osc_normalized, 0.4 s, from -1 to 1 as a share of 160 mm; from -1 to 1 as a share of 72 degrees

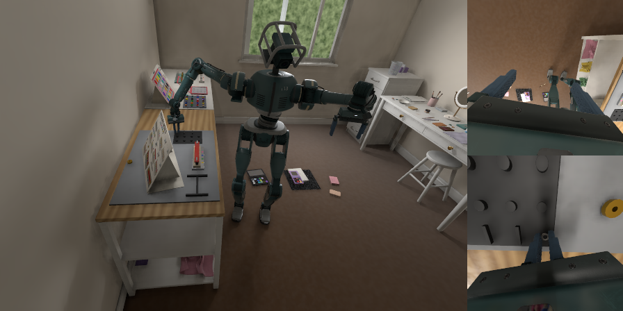R 32 -631 31, 0 0 -100, 48 -88 0, 14. L 478 327 400, 0 0 -100, 0 -100 0, 110. Base. Camera 1451 -95 906, -81 -6 -59, -13 99 7

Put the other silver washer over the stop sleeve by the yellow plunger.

[0.169, 0.110, 0.367, 0.000, -0.001, -0.019, 0.77, 0.000, 0.000, 0.000, 0.000, 0.000, 0.000, -1.00, 0.000, 0.000, 0.000]
